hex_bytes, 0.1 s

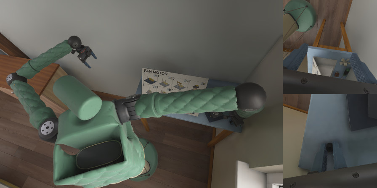R 524 1281 387, 0 100 0, -24 0 97, 14. L -542 913 826, 19 98 -7, 36 0 93, 90. Base. Camera 1296, -13 87 48, 99 15 0

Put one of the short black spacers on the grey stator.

80780A79A800800800E5C8008008008008008002F5800800800
